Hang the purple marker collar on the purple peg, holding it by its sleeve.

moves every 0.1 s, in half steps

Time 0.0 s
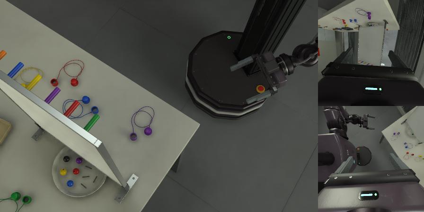C568 R535618448521590462410502457110e536605537 L564732362410529467534499406110e644646358

R501500504 L501498502500500500497
L494502502
L482508498500498497489
R502498503 L461518493501494494500
L436530489503490493490
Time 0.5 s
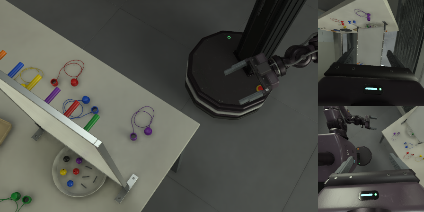C568 R535618448521590462410502457110e536605537 L557735360412532464537499407093e645649357

L419538486504488492500
L411542482505488489490
L408544482506486488500
L407544483506486488490
L407544483505486489500
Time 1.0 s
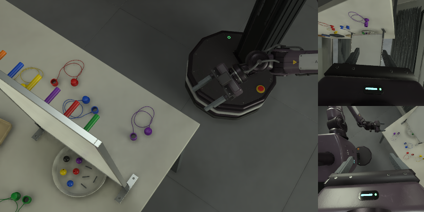C568 R535618448521590462410502457110e536605537 L531748355421542456549500413069e642673352

L408546482505486489490
L408548482507488490500
L408548482507488490496
L410550480507486490500
L410550480507486490500
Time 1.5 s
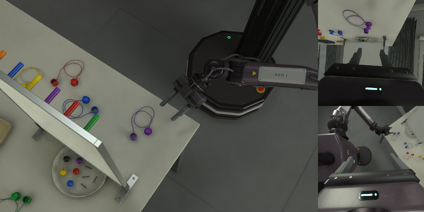C568 R535618448521590462410502457110e536605537 L505762348431552449560500420054e626699353

L412552479507488490500
L415554480509488491500
L425552480507490493500
L438546482504494495500
L458536486503498498500
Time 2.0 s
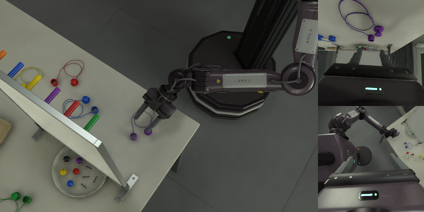C568 R534618448521590462410502457110e536605537 L484775342440559446567500426054e604715360

L476524490
L491512494
hold
L501500502
hold
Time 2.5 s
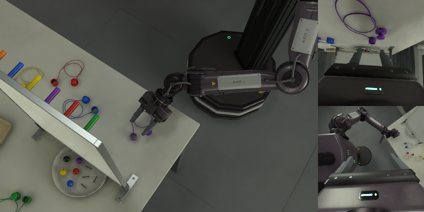C568 R535618448521590462410502457110e536604537 L482778341440559446567500426054e600717362

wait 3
L502496503
hold
L502498503
hold
hold
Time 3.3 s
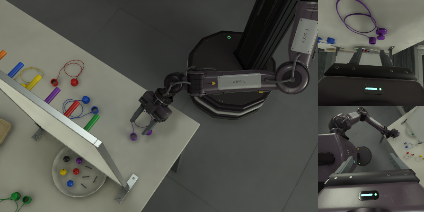C568 R535618448521590462410502457110e536605537 L482778341440559446567500425054e600717362

L497504500498500501497
L493512493498500501491
L486524488
L481534484500500500490
L481534484
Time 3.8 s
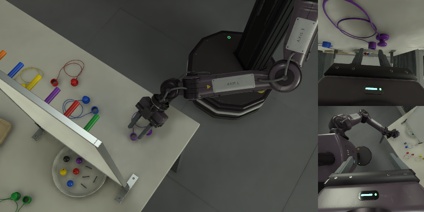C568 R535618448521590462410502457110e536605537 L478785338440559446567500425044e596719365

L484526487
L490518493
L496510498
L500502500
hold
hold
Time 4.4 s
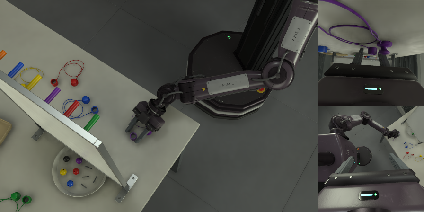C568 R535618448521590462410502457110e536604537 L476789336440559446567500425044e592720367

L501498502500500500460
L501498502500500500460
L501498502500500500460
hold
L501496502500500500461
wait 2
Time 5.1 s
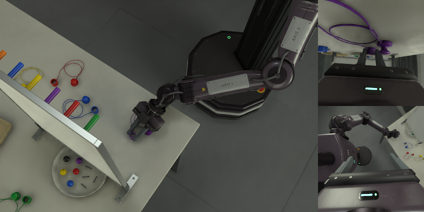C568 R535618448521590462410502457110e536605537 L476789336440559446567500425025e592720367

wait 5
L501484502497502500500
L501468502496504498500
L501442502493510493500
L501420504487518489500
L502412503484522487500
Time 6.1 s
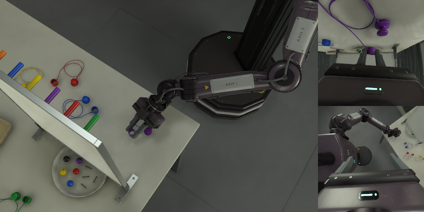C568 R535618448521590462410502457110e536605537 L476777336438559448560492420025e595715362

L503414505481526487500
L502416506478528486500
L502418506478528486500
L503418505478526486500
L505418507478526486500
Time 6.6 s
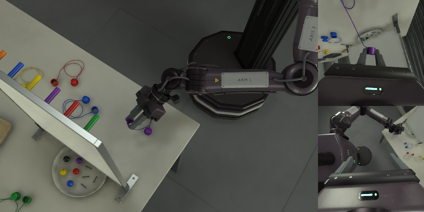C568 R535618448521590462410502457110e536605537 L476754337433557452536468412025e601704354

L505418507478526486500
L505418507478528486500
L505416507479528488500
L505416507477526489500
L506418508476526487500
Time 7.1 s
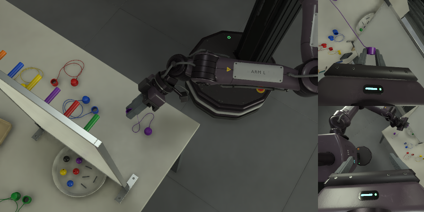C568 R535618448521590462410502457110e536605537 L477732338428555458508446416025e604694350

L506418508476526487500
L505418507477526489500
L506418505476526490500
L506416505476526490500
L506418508476526490500
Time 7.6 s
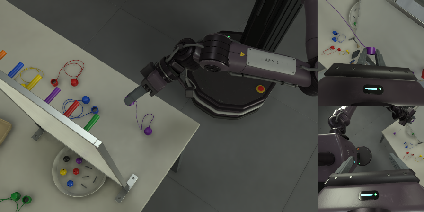C568 R535618448521590462410502457110e536605537 L479709339424554464481429432025e605686348

L503418508476526490500
L503418508474526491500
L502418506474526491500
L502418506474526491500
L499418508474526491500
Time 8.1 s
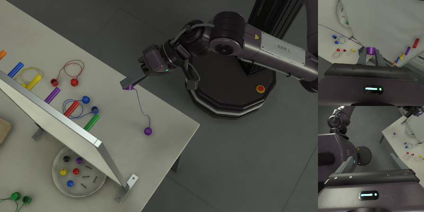C568 R535618448521590462410502457110e536605537 L479687340420553471460418459025e603678347

L496418508474526494500
L492418506474524494500
L487420506474524494500
L485436506479520495500
L483454507483516497500e482456506
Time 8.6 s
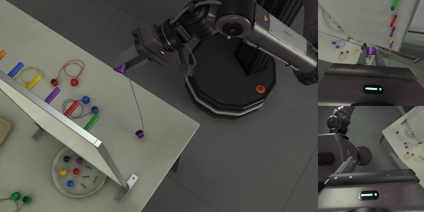C568 R535618448521590462410502457110e536605537 L476666341417552477449414490025e595670348

L480462509486514498500e502432506
L479464505486512498500e510416510
L473478504486512498500e509416516
L468490503487512499500e502424520
L465496503487512499500e495434523
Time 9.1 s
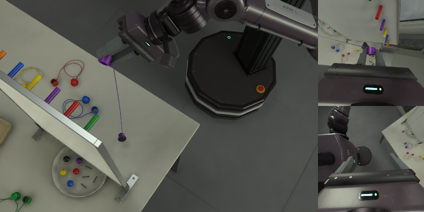C568 R535618448520590462410502457110e536605537 L469659342416551481447415508025e597649352

L458500500484514499500e484438529
L449506494480516497500e469438536
L446510487480518497500e456446541
L449512480483516500500e451464537
L457512474487510499500e452484529
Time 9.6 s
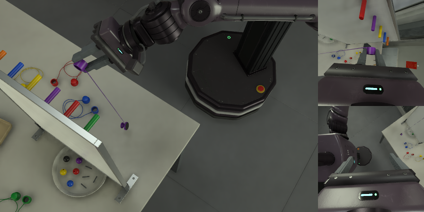C568 R535618448521590462410502457110e536605537 L455661339415550486448420529025e589633361

L470510475492506499500e456498521
L481510479496504501500e466504514
L490506485
L495502493498500501500
hold
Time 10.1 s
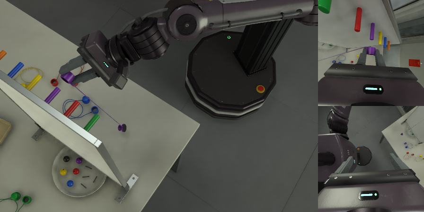C568 R535618448521590462410502457110e536605537 L449663333414549487449421534025e583633364

hold
hold
hold
hold
L501498502
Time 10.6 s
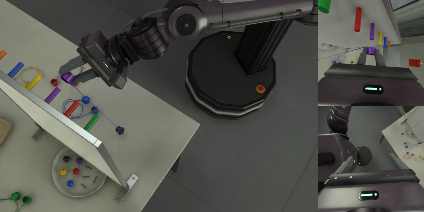C568 R535618448521590462410502457110e536605537 L449663333414549486449421535025e583633364

hold
hold
hold
hold
hold
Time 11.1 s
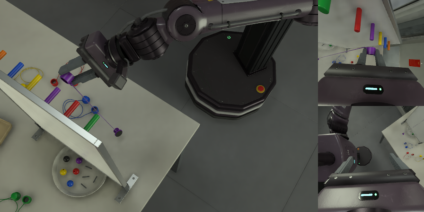C568 R535618448521590462410502457110e536605537 L449663333414549486449421534025e583633364

hold
hold
hold
hold
hold
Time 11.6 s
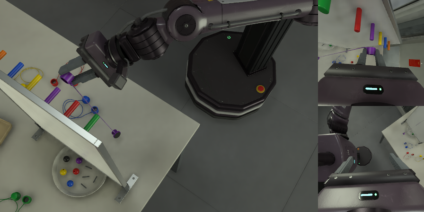C568 R535618448521590462410502457110e536605537 L449663333414549486449421534025e583633364

hold
hold
hold
hold
hold
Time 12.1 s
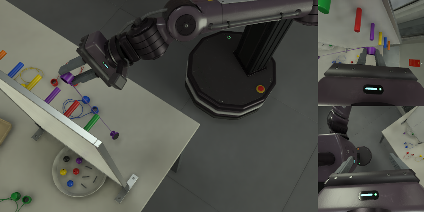C568 R535618448521590462410502457110e536605537 L449663333414549486449421534025e583633364

hold
hold
hold
hold
hold
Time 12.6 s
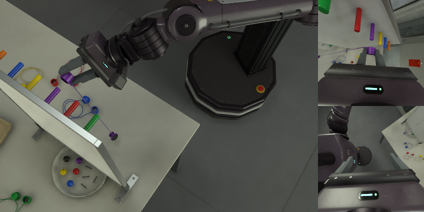C568 R535618448521590462410502457110e536605537 L449663333414549486449421534025e583633364

hold
hold
hold
hold
hold
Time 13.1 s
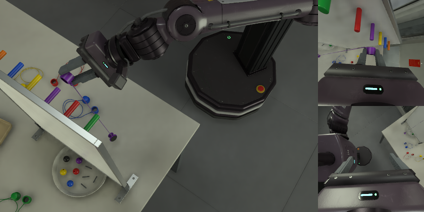C568 R535618448521590462410502457110e536605537 L449663333414549486449421534025e583633364

hold
hold
hold
hold
hold
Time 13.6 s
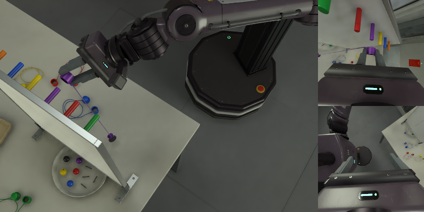C568 R535618448521590462410502457110e536605537 L449663333414549486449421534025e583633364

hold
hold
hold
hold
hold
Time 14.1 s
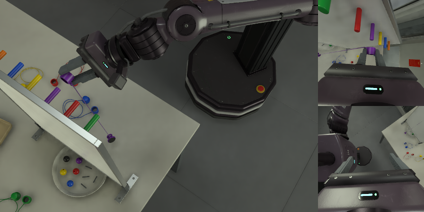C568 R535618448521590462410502457110e536605537 L449663333414549486449421534025e583633364

hold
hold
hold
hold
hold
